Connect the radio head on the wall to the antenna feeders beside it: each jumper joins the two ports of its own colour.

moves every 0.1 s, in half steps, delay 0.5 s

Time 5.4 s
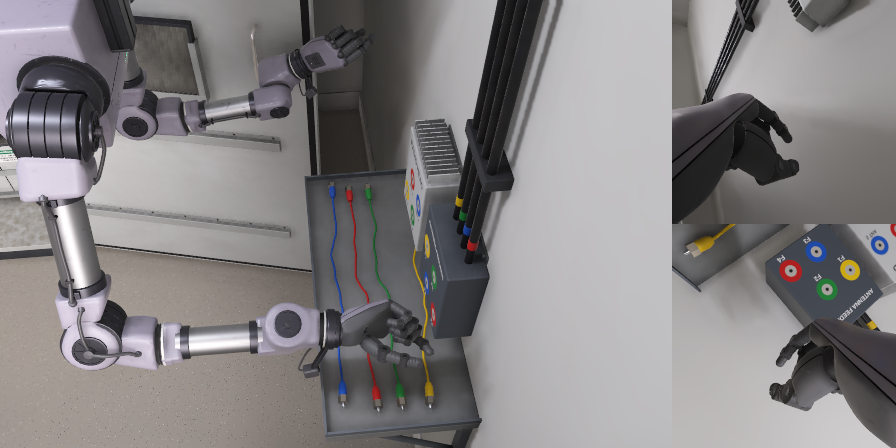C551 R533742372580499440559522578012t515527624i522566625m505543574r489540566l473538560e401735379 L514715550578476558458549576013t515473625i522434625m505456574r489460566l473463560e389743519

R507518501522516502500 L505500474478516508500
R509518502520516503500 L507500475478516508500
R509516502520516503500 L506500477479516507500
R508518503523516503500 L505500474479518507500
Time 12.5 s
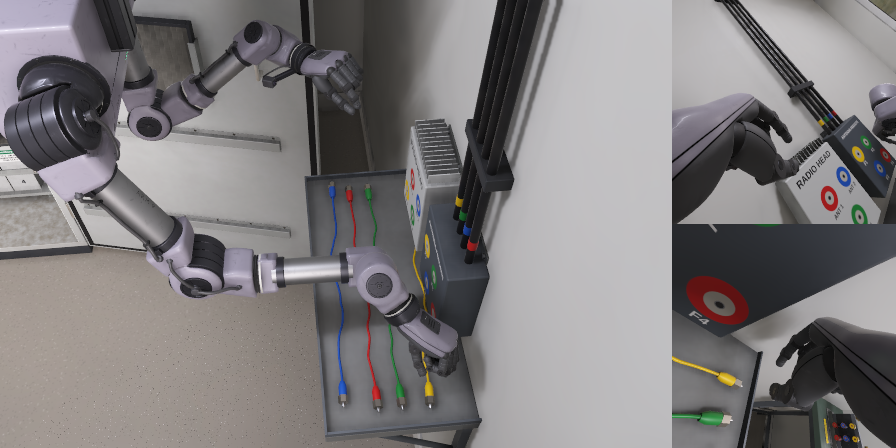C551 R543776381500591458598491480012t515527624i522566625m505543574r489540566l473538560e438736412 L508718497563556446461583541013t515473625i522434625m505456574r489460566l473463560e397743519

R500510500e500510500 L500510500e502510501
R500526500e500526500 L500526500e502526501
R500542500e500540500 L500542500e499540502
R500550500e500544500 L500550500e498544503
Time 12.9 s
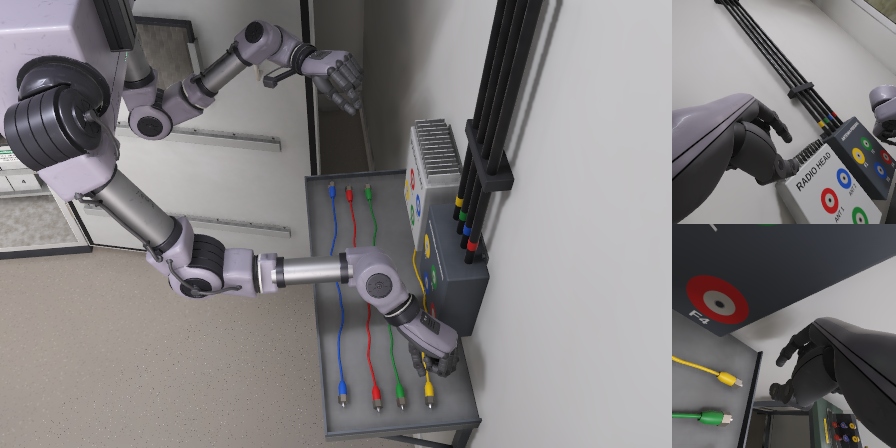C551 R542776381500591458598491480012t515527624i522566625m505543574r489540566l473538560e438736412 L508718497563555445462583540013t515473625i522434625m505456574r489460566l473463560e397743519

R500550500e499544502 L500550500e498544503
R500544500e499542502 L500544500e499542502
R500542500e500542500 L500540500e500542500
R500536500e500542500 L500536500e504542498
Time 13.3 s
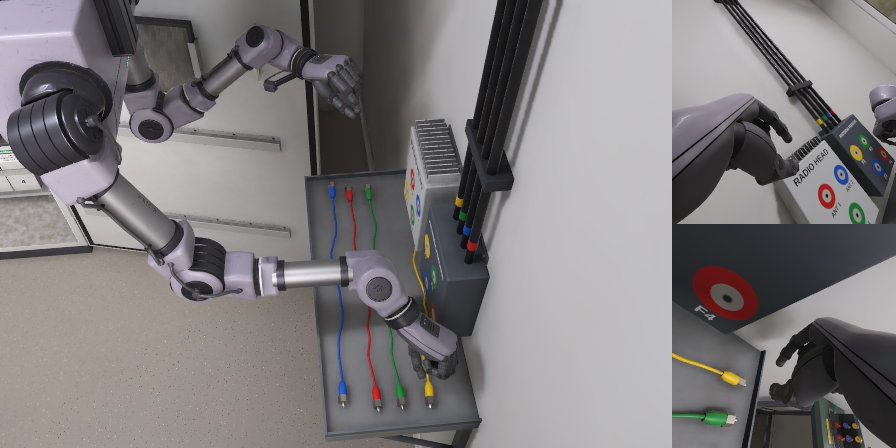C551 R542780381500591458598491480012t515527624i522566625m505543574r489540566l473537560e438738412 L508722497563555445462583540013t515473625i522434625m505456574r489460566l473463560e397746519

R500524500e500538500 L500524500e505536497
hold
hold
L500500500
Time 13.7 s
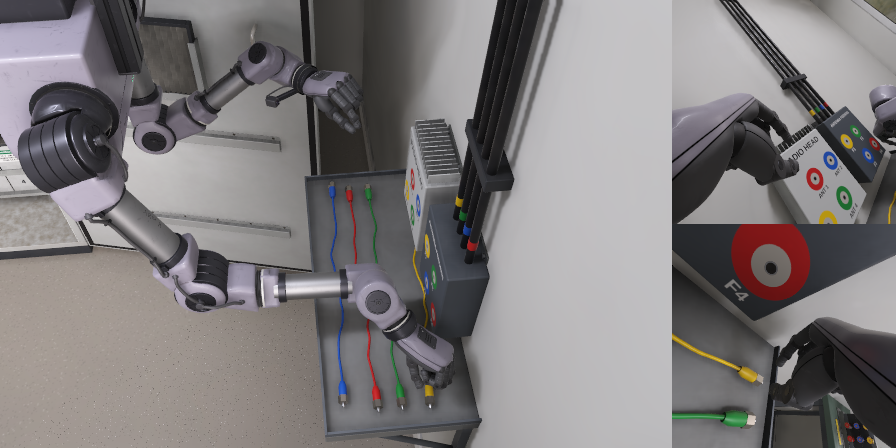C551 R542790381500591458598491480012t515527624i522566625m505543574r489540566l473537560e438747412 L508732497563555445462583540013t515473625i522434625m505456574r489460566l473463560e397755520

hold
hold
R503508505501504498500
R505516509503506500500
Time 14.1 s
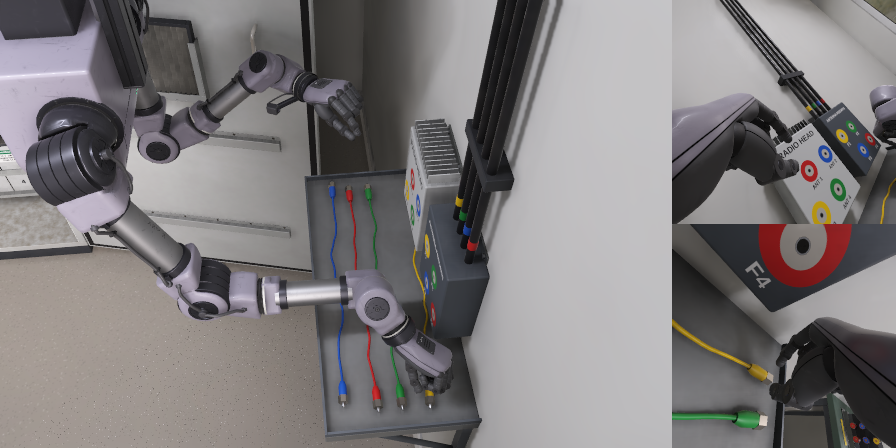C551 R542794381500591458598491480012t515527624i522566625m505543574r489540566l473538560e438754412 L508736497563555445462583540013t515473625i522434625m505456574r489460566l473463560e397762519

R504526508
R500532503
R498530499
R500520500
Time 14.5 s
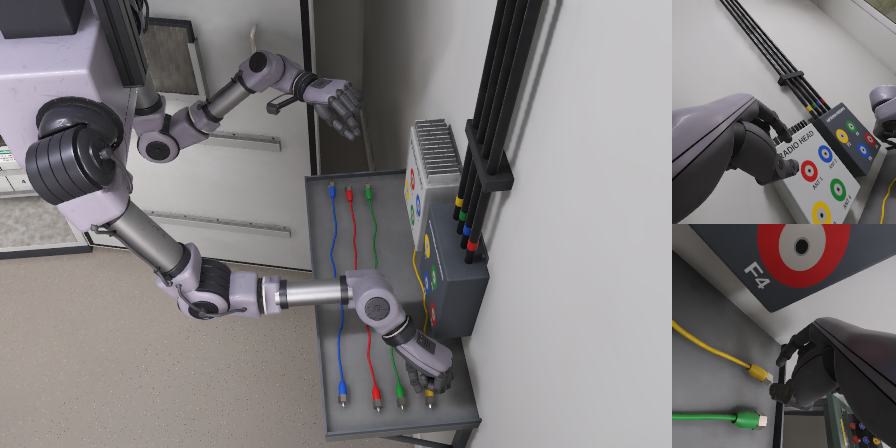C551 R542794381500591458597491480012t515527624i522566625m505543574r489540566l473538560e438754412 L508737497563555445462583540013t515473625i522434625m505456574r489460566l473463560e397762519

R501510498t500504500i500496500
R500504500498500499500
R491506495487500500500
R482506494473500502500t501505499i500496499
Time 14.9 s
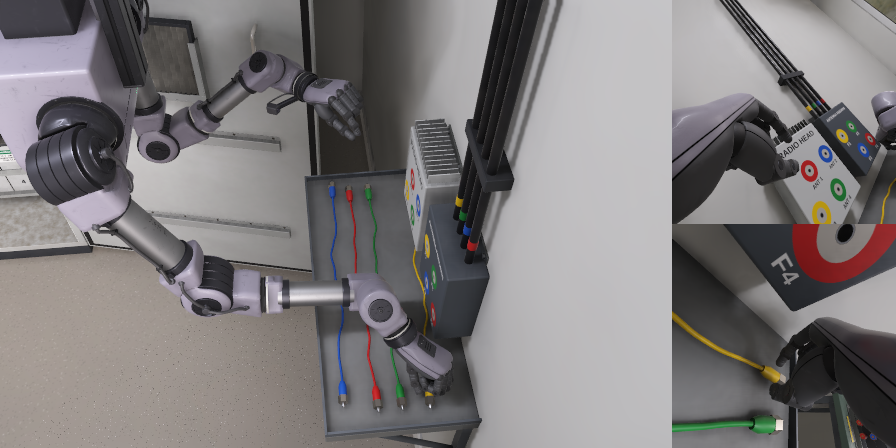C551 R543800382499591459597491477012t515527624i522566625m505543574r489540566l473538560e439753413 L508737497563555445462583540013t515473625i522434625m505456574r489460566l473463560e397762519

R479506494463500502500t502516495i499483494m500500497r500500498l500500498
R482506496459500501500t503527489i498473487r500500497
R486506499460500502500t504528488i498473486m500500497l500500497
R490506500463500502500t503520492i498481491m500500498
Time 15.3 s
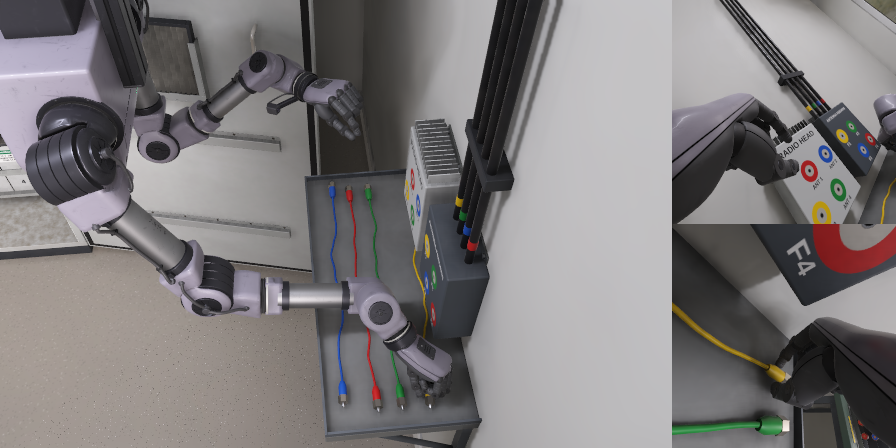C551 R543802382499591458597490477008t515530624i522563625m505543574r489540566l473538560e440753413 L508737497563555445462583540013t515473625i522434625m505456574r489460566l473463560e397762519

R493500499477500500500t503506498i499494498m500500501r500500501l500500501
R497494500490500500500t503498500i500501500
R498490499i500501500
R501488498t502498500i500501500r500500501
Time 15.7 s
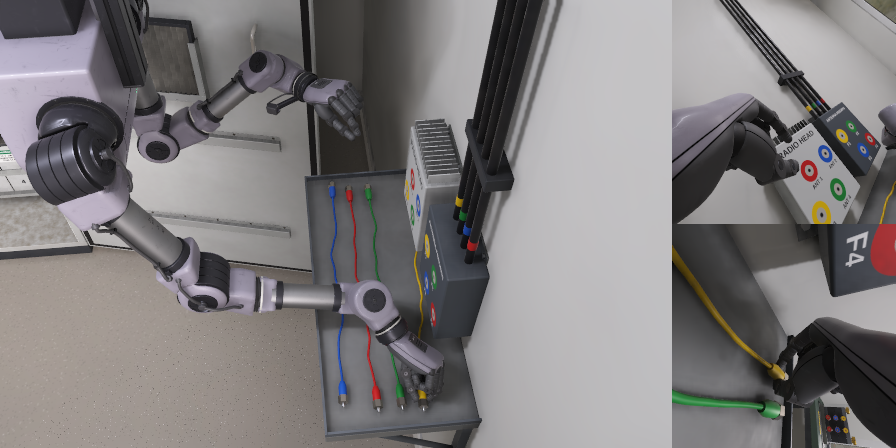C551 R540802380499577436597485480001t513535623i522559624m505543572r489540564l473538558e437755416 L508737497563555446462583540013t515473625i522434625m505456574r489460566l473463560e397762519

Ri500501500
Rt500499500
Rt500497501i500502501m500500501
Rt500496501i500503501r500500501l500500501
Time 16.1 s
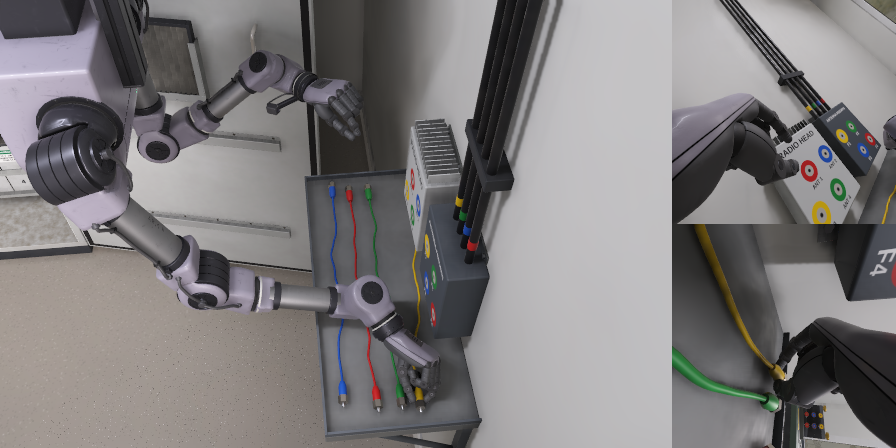C551 R538801379498567426597483483003t513533623i522560624m505543572r489540564l473537558e437755417 L508737497563555445462583540013t515473625i522434625m505456574r489460566l473463560e397762519

R499502502500498500500t500496501i500504501m500500502
R495508506500490500500t500497501
R491514511500482500500t500501501i500499500
R492514507500486500500t500504500i499495500
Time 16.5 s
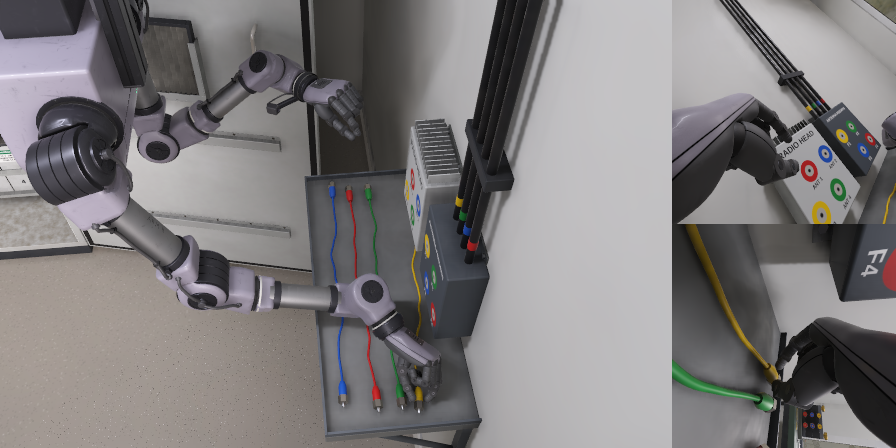C551 R538800379498567426597483483006t515532623i522562625m505543572r489540565l473538558e436755417 L508737497563555445462583540013t515473625i522434625m505456574r489460566l473463560e397762519

R499508502t501505500
Rt501505500i499495500
R500504500i500494500
Rt501500500i500498500
Rt501509497i499490496m500500498r500500499l500500499
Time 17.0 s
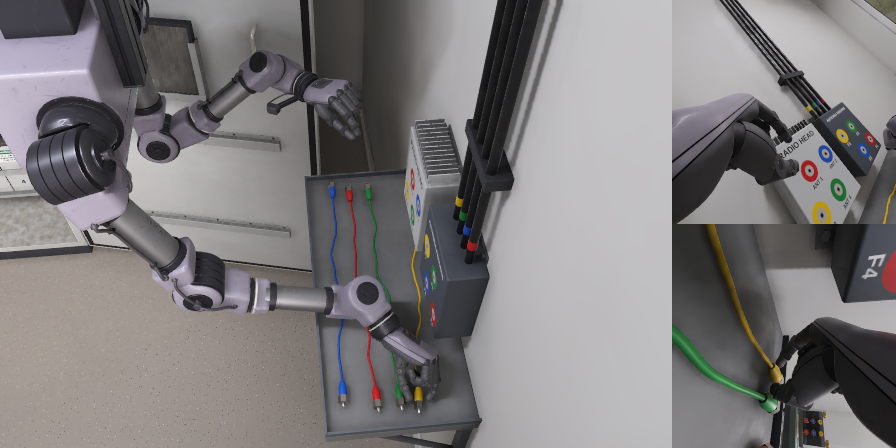C551 R538801380503567426598483489011t514528624i522565626m505543574r489540566l473538559e433756417 L508737497563555445462583540013t515473625i522434625m505456574r489460566l473463560e397762519

Rt502518494i498482492m500500497r500500497l500500497
Rt503523491i498477489m500500497
Rm500500497r500500497
Rt505522491i498477489m500500497r500500497l500500498
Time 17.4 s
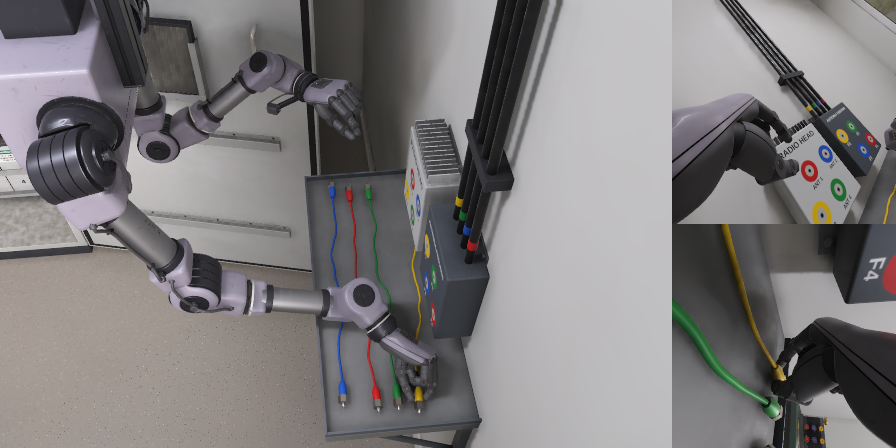C551 R538802381505567426598483492004t515533625i522561626m505543574r489540566l473538559e433756417 L508737497563555445462583540013t515473625i522434625m505456574r489460566l473463560e397762519

Rm500500497l500500498
Rm500500497r500500497l500500498
R493500502502498501500m500500497r500501497l500501498
R481482508502492501500
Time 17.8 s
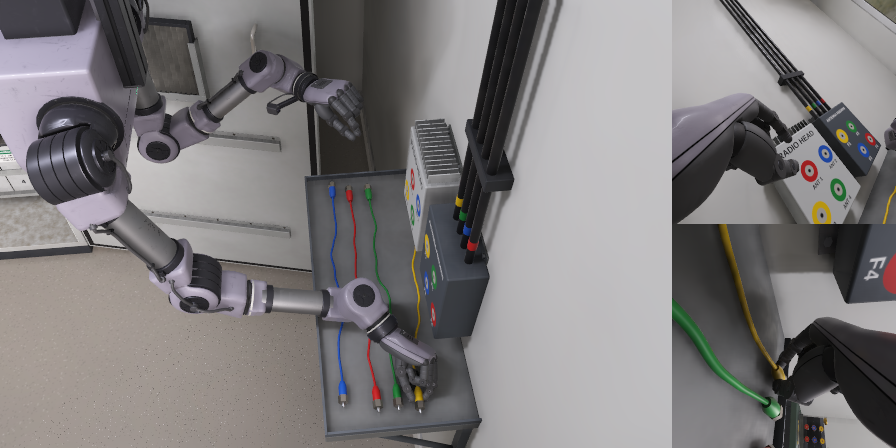C551 R538802381505567426598483492001t513534624i521559625m505544572r489540563l473538557e433757416 L508737497563555445462583540013t515473625i522434625m505456574r489460566l473463560e397762519

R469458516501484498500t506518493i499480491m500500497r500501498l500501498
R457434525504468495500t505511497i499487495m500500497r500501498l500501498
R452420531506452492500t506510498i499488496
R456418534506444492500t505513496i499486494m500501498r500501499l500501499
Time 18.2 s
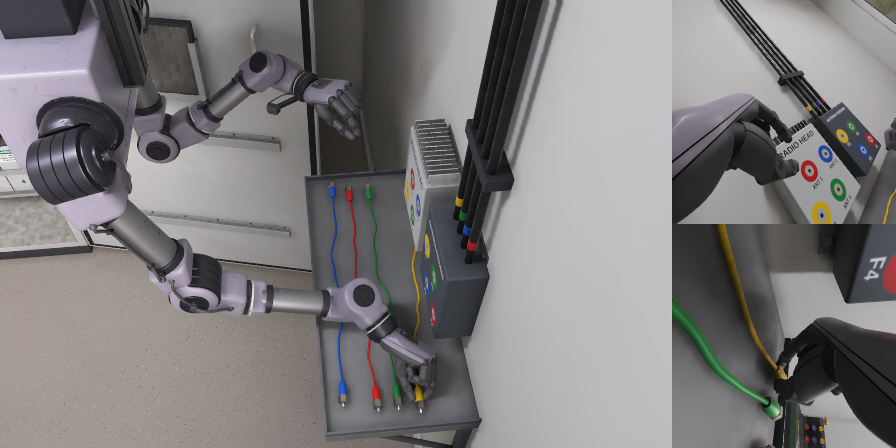C551 R538802381505567426598483492001t513535623i521559625m505544567r489540560l473538554e433757416 L508737497563555445462583540013t515473625i522434625m505456574r489460566l473463560e397762519

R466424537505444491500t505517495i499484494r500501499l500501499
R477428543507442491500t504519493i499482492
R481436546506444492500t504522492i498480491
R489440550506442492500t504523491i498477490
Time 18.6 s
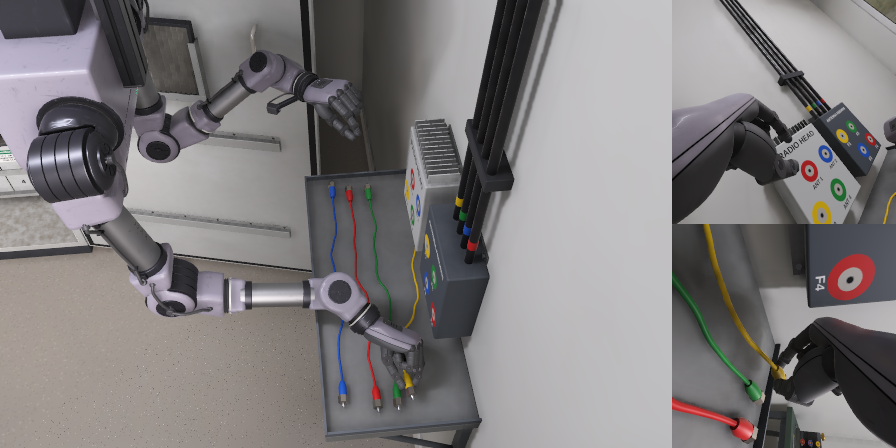C551 R533794384516568428598482504001t513535623i521559625m505544564r488541557l473539552e421760417 L508737497563555445462583540013t515473625i522434625m505456574r489460566l473463560e397762519

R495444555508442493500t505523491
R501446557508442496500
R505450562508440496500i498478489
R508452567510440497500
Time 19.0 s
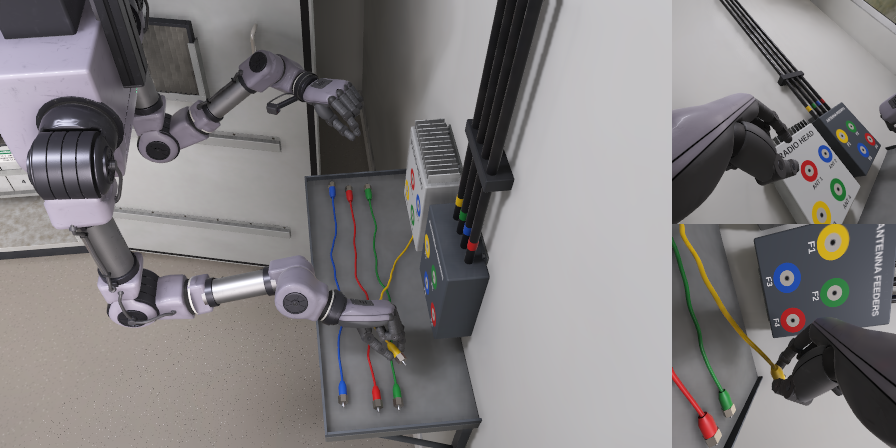C551 R526778393547569445587475542002t514534624i521558625m505545562r488543556l472540551e404762412 L508737497563555445462583540013t515473625i522434625m505456574r489460566l473463560e397762519

R511454573508440499500
R514456582508442499500
R518462588508446499500
R526478574506460499500
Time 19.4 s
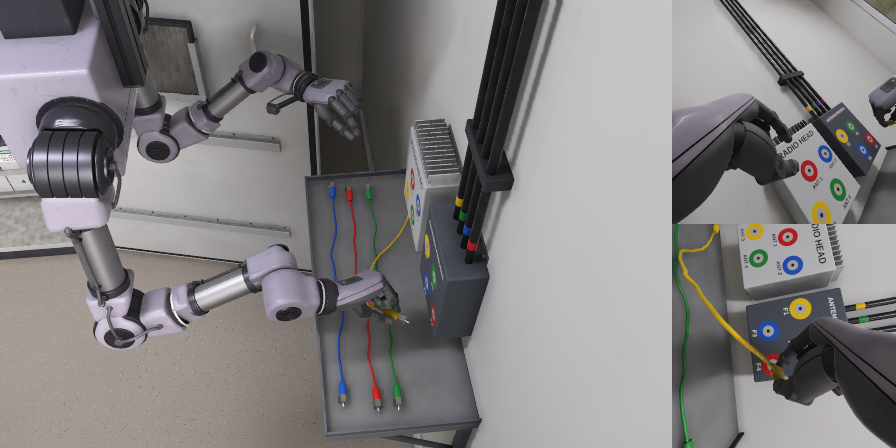C551 R525764407570568476557468575001t513534624i521558625m505545562r488543556l472540551e401761401 L508737497563555445462583540013t515473625i522434625m505456574r489460566l473463560e397762519

R533492549503476500500
R523498526503488500500t507520493i499481492
R508500506502496501500t507518494i499484493
Rt506511497i499490497
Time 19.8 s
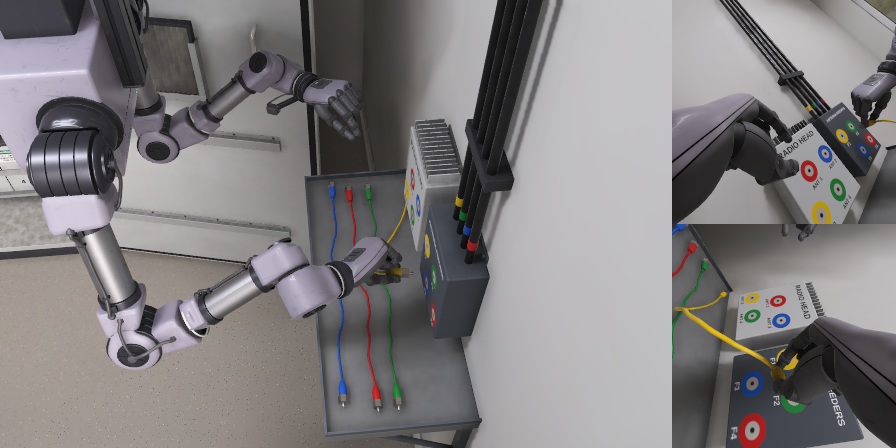C551 R527755425574567510521462590002t513534624i521558625m505545562r488543556l472540551e410757389 L508737497563555446462583540013t515473625i522434625m505456574r489460566l473463560e397762519

Ri499490496
hold
Rt503511497
hold
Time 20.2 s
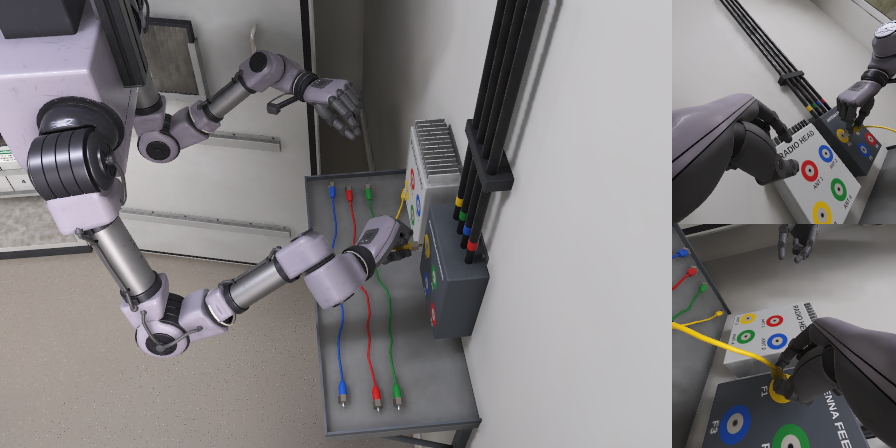C551 R531753435572565523506460592002t513534624i521558625m505545562r488543556l472540551e422757395 L508736497563555446462583540013t515473625i522434625m505456574r489460566l473463560e397762519

R504498501500496503500
R510496500500492503500
R513496500
R513498500
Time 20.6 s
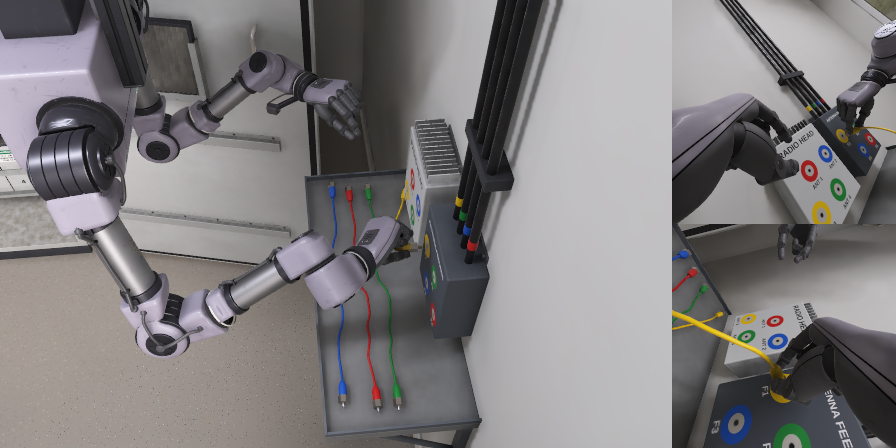C551 R531753435571566523507460592003t516533624i521559625m505545562r488543556l472540551e422757395 L508737497563555445462583540013t515473625i522434625m505456574r489460566l473463560e397762519

R513500503
R514498501t501512496
R510498500
R507498501500500500500t501514495i499488495
